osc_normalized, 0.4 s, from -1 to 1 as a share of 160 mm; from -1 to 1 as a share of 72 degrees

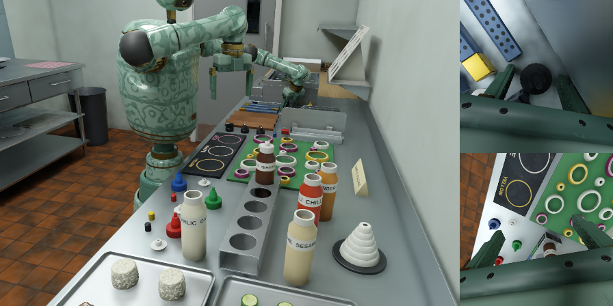R 403 -330 1138, 0 0 -100, 76 65 0, 110. L 519 449 897, -26 26 -93, 71 71 0, 68. Base. Camera 665 -1352 1387, -23 89 -39, 97 26 2

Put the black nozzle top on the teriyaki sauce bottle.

[0.000, 0.000, 0.000, 0.000, 0.000, 0.000, -1.00, 0.002, -0.001, 0.000, 0.000, 0.000, 0.000, 0.33, 0.000, 0.000, 0.000]
